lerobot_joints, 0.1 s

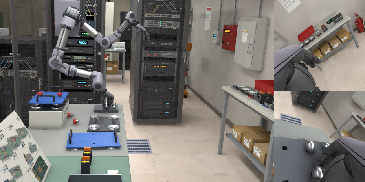R joints -23 13 101 44 -53 -58, 286 -261 37, 0 0 -100, 69 72 0, 22, tips 15 27 124, 22 64 125, 5 65 125, -11 40 63, -27 37 57. L joints 45 -18 98 -19 -106 -3, 604 168 506, 0 0 -100, -100 0 0, 96, tips 15 12 123, 26 -105 124, 5 -106 125, -16 -106 122, -40 -102 103. Torso joints 739. Base. Camera 185 -2383 668, 15 96 -23, 99 -14 4
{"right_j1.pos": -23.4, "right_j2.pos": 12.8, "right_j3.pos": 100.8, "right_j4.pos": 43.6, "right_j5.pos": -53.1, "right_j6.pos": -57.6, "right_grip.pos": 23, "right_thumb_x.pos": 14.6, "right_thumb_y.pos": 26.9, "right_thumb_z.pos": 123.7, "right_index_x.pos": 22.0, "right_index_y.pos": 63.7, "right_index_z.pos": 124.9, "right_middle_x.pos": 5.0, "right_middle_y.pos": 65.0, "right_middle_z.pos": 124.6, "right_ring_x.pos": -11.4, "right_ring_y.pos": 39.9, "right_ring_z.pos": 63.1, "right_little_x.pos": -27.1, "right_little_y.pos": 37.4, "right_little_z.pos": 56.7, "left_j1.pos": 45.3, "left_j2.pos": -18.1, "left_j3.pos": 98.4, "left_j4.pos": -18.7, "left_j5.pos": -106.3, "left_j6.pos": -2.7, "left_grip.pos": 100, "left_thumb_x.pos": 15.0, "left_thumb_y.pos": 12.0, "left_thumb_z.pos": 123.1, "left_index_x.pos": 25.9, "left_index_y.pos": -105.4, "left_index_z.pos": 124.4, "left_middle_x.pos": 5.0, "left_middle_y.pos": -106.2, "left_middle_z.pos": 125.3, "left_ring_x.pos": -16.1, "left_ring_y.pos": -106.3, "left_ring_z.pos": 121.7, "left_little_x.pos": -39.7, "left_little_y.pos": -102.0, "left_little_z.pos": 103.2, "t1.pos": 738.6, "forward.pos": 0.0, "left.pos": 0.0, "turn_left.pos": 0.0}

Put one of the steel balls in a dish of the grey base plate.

{"right_j1.pos": -24.5, "right_j2.pos": 14.5, "right_j3.pos": 104.8, "right_j4.pos": 43.4, "right_j5.pos": -54.6, "right_j6.pos": -54.7, "right_grip.pos": 8, "right_thumb_x.pos": 19.6, "right_thumb_y.pos": 65.4, "right_thumb_z.pos": 106.7, "right_index_x.pos": 20.0, "right_index_y.pos": 43.7, "right_index_z.pos": 116.9, "right_middle_x.pos": 5.0, "right_middle_y.pos": 44.9, "right_middle_z.pos": 115.6, "right_ring_x.pos": -11.4, "right_ring_y.pos": 39.9, "right_ring_z.pos": 60.0, "right_little_x.pos": -27.0, "right_little_y.pos": 37.4, "right_little_z.pos": 55.2, "left_j1.pos": 45.3, "left_j2.pos": -18.1, "left_j3.pos": 98.4, "left_j4.pos": -18.7, "left_j5.pos": -106.3, "left_j6.pos": -2.7, "left_grip.pos": 100, "left_thumb_x.pos": 15.0, "left_thumb_y.pos": 12.0, "left_thumb_z.pos": 123.1, "left_index_x.pos": 25.9, "left_index_y.pos": -105.4, "left_index_z.pos": 124.4, "left_middle_x.pos": 5.0, "left_middle_y.pos": -106.2, "left_middle_z.pos": 125.3, "left_ring_x.pos": -16.1, "left_ring_y.pos": -106.3, "left_ring_z.pos": 121.7, "left_little_x.pos": -39.7, "left_little_y.pos": -102.0, "left_little_z.pos": 103.2, "t1.pos": 738.7, "forward.pos": 0.0, "left.pos": 0.1, "turn_left.pos": 0.0}
